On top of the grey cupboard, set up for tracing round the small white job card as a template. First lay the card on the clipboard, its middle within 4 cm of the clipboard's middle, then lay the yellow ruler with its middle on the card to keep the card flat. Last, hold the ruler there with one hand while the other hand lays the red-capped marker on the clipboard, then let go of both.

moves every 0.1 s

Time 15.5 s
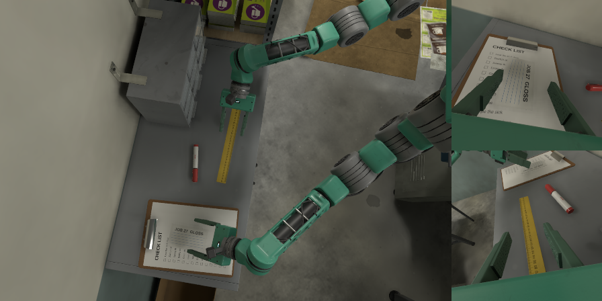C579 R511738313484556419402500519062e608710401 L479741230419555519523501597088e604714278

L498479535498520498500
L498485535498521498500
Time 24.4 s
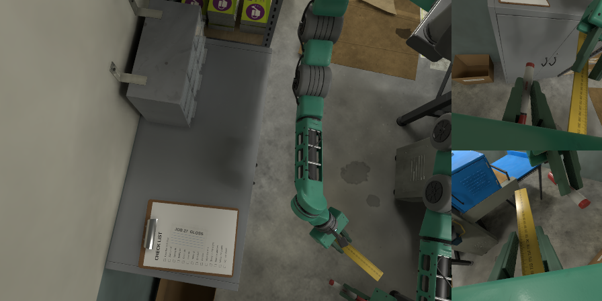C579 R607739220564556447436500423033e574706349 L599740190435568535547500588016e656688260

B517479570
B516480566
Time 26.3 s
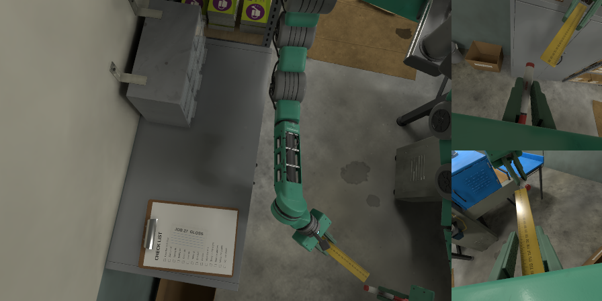C579 R588735219564556447436500423033e555710347 L624740189429568521528500596016e666688270

R438497501500514500500 L476488508502493507500
R437498501500514500500 L464484512503489511500
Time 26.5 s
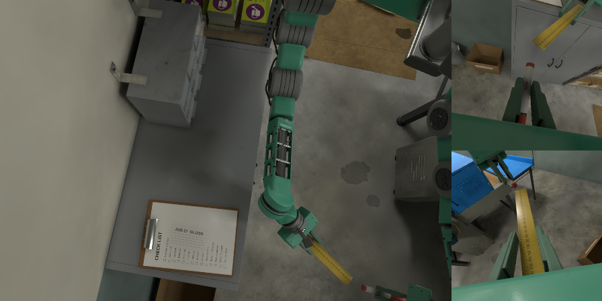C579 R576734219559556441429500430033e553711350 L620738190426565518524500597016e665690273

R437498501500514500500 L457482514503488513500
R436499501500514501500 L451481515502486515500
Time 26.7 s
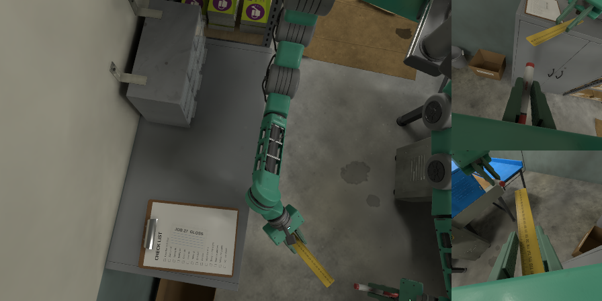C579 R564734219553556436423501436033e550712352 L611734192420558513516500599016e664695279

R436500501500515501500 L448482516501486516500
R437501501500515500500 L447484517501485516500
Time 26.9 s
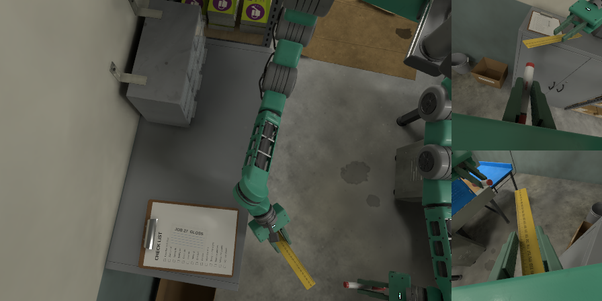C579 R551733219546556431417500444033e548712353 L601731195413550505506500600016e662700287

R437502501500515500500 L447485517500485515500
R436502501500514500500 L446486516500484515500
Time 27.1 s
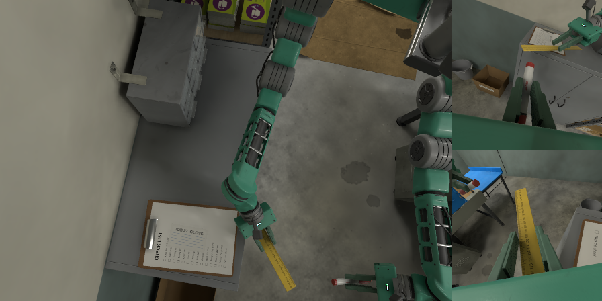C579 R542734220541556428413501451033e546712354 L593728198410543498498500600016e660706295

R437503502500514501500 L446488517499484514500
R437504502500513501500 L446490517498484513500
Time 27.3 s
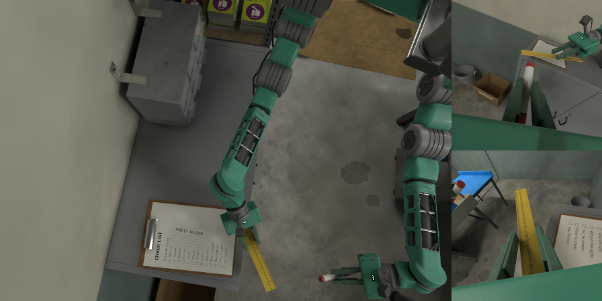C579 R526734220532556424408501461033e544711354 L580725202406532486485500599016e658710303

R437505503500513501500e492497499 L445491517497484512500e495520539
R437506503500513500500e485501496 L445493517497484511500e497512521
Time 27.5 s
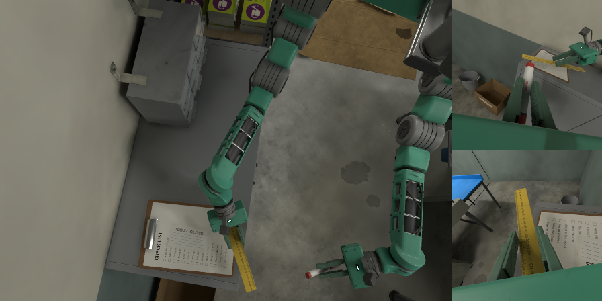C579 R513735220525556421405500469033e541711353 L569723205406524475474500597016e657713311

R438507503500512500500 L446495517497483510500
R438510502500511500500 L446497517497482508500
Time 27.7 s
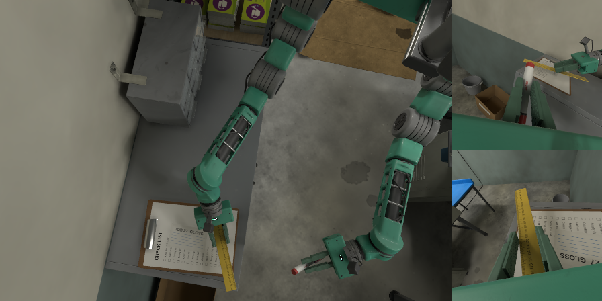C579 R501737221519556419403501478033e538711352 L558722208408517465464500593016e656715316

R442512503500509501500 L447499518497483507500
R448516503500508500500 L447501517497483505500
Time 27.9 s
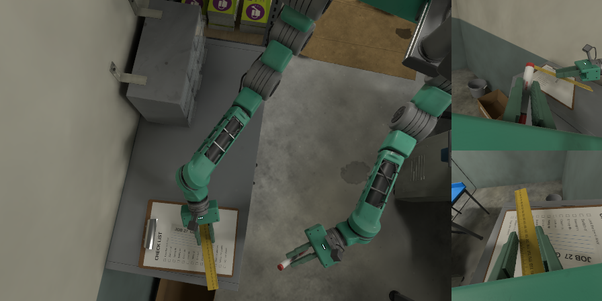C579 R489739221514556418401500484033e534710351 L548722212412512454453500588016e655716320

R457516502500506500500 L450503516498484503500
R473514502500504500500 L462502513498488502500
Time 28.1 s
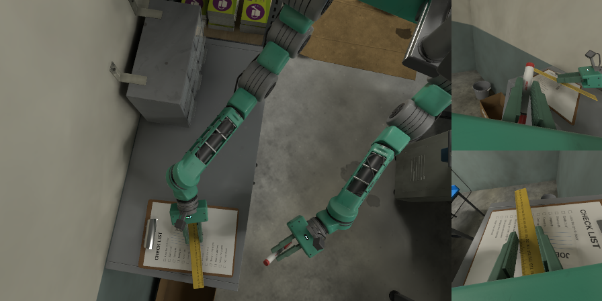C579 R480742222510556418401501488033e531709349 L537723215418510444444500583016e652714321

R488508500 L477501508499492501500
R497506500 L487503504500495500500
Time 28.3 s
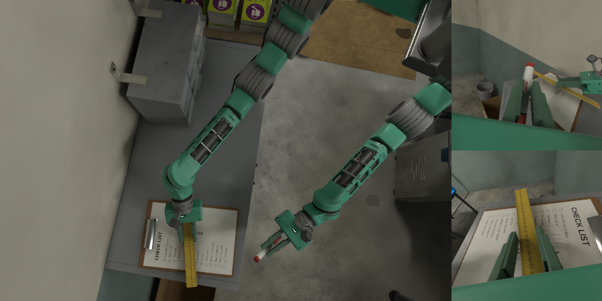C579 R477744222509556418401500489033e529708349 L532723217421508439439500579016e650711321

R499506500 L487502504500496500500
R497505500 L486502503500496500500
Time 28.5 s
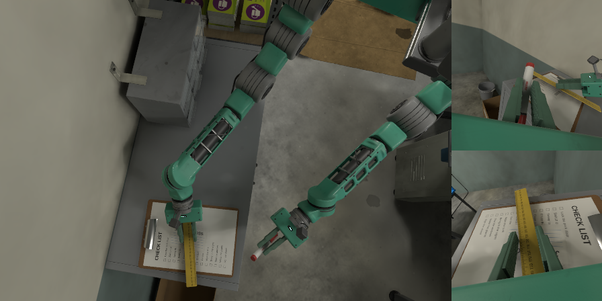C579 R477745222509556418401500490033e529708349 L530724218423508437437500578016e648706320

R497505500 L486500505500496500500
R497505500 L487500506501496500500
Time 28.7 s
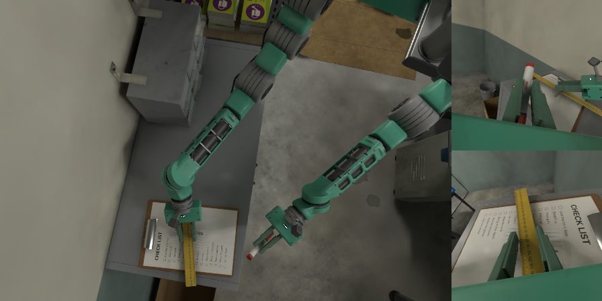C579 R476746222509556418401500490033e529708348 L527724218425508435435500576016e646700319

R498505500 L488501506501496499500e486470495
R498504500 L489503504502496498500e488482496
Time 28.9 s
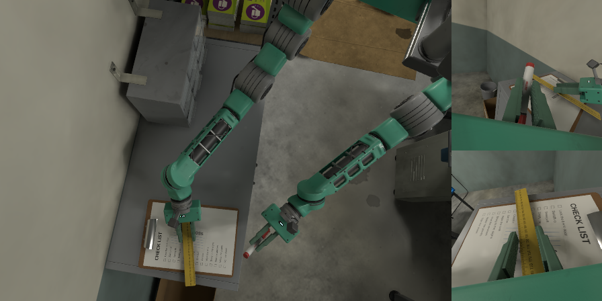C579 R475747222509556418401500490033e528708348 L524723220426509433433500574016e643693318

R499503500e500501500 L489505503503496497500e489491498
R500504501 L489506503503496496500e490497498
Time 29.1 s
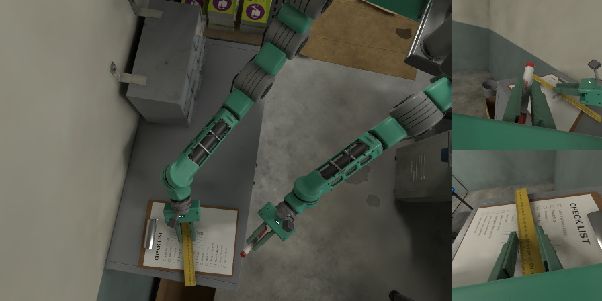C579 R475748222509556418401500490033e528707348 L522724220428511431431499572016e641691318

Re501505501 L488506505504496495500e491501499
R500502500 L488505505504496496500e490498499
